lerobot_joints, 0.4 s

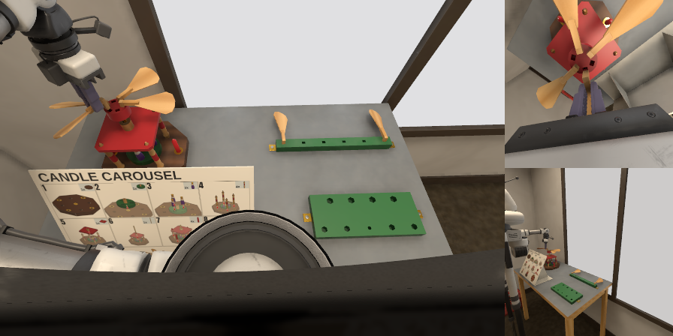R joints -86 105 85 94 78 99 21, 638 335 265, -10 6 -99, -50 -87 -1, 9. Torso joints 663. Base. Head -2 60. Camera 236 -2 658, 50 -2 -87, -3 -100 0
{"j1.pos": -86.0, "j2.pos": 104.6, "j3.pos": 85.5, "j4.pos": 94.0, "j5.pos": 77.7, "j6.pos": 99.3, "j7.pos": 21.0, "grip.pos": 8, "t1.pos": 663.0, "forward.pos": 0.0, "left.pos": 0.0, "turn_left.pos": 0.0, "pan.pos": -1.9, "tilt.pos": 60.0}

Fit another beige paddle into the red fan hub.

{"j1.pos": -85.6, "j2.pos": 104.1, "j3.pos": 86.1, "j4.pos": 94.0, "j5.pos": 78.3, "j6.pos": 98.8, "j7.pos": 20.8, "grip.pos": 0, "t1.pos": 663.0, "forward.pos": 0.0, "left.pos": 0.0, "turn_left.pos": 0.0, "pan.pos": -1.9, "tilt.pos": 60.0}
